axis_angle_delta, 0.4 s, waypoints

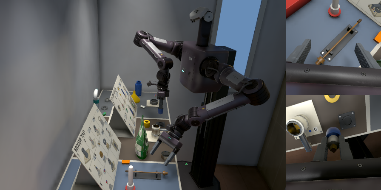R 288 4 166, 0 0 -100, -46 -89 0, 21. L 445 416 108, 66 26 -70, 37 -93 0, 90. Base. Camera 814 1282 860, -27 -87 -41, -96 28 4

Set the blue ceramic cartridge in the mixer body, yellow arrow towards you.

right position: 4.0 6.6 1.9; rotation: -0.01 0.01 -1.00 28.8; gripper: 0.0
left position: 0.1 -0.1 0.0; rotation: -0.42 0.28 -0.86 0.3
base: 0.0 0.0 0.0
